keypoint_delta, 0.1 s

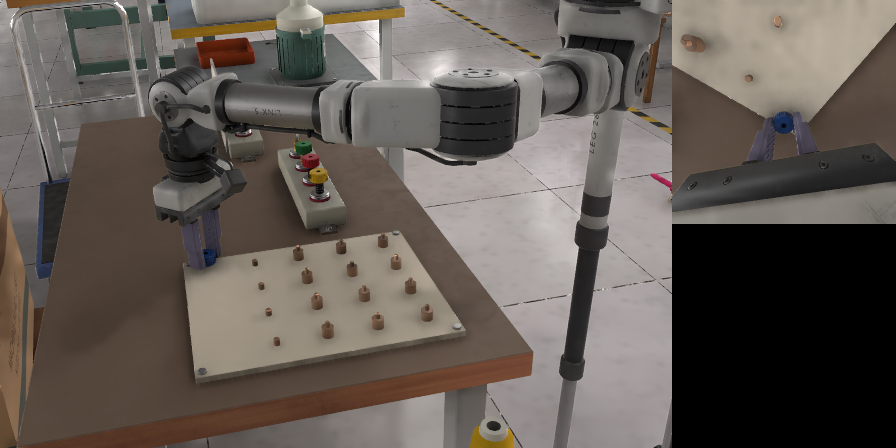R -203 511 916, 0 100 0, -50 0 -87, 26. Base. Camera 527, -2 46 89, 100 4 0

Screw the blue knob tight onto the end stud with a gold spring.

R500486499497500496503500506 B500500500
